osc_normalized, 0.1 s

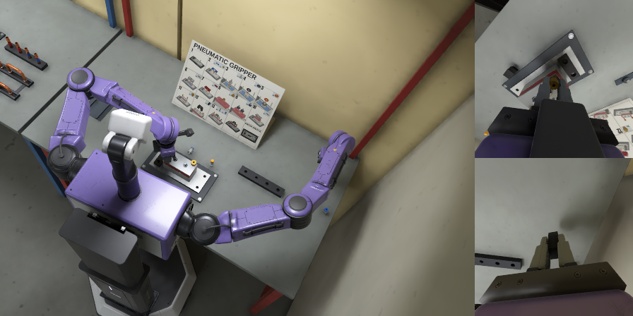R 563 -545 91, 0 0 -100, 25 -97 0, 19. L 309 20 116, 0 0 -100, 79 61 0, 19. Base. Camera -320 -342 1547, 46 8 -88, 40 -91 13

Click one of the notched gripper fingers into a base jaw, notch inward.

[0.000, 0.000, 0.000, 0.000, 0.000, 0.000, 0.99, 0.000, 0.000, 0.000, -0.001, 0.000, -0.008, 0.39, 0.000, 0.000, 0.000]
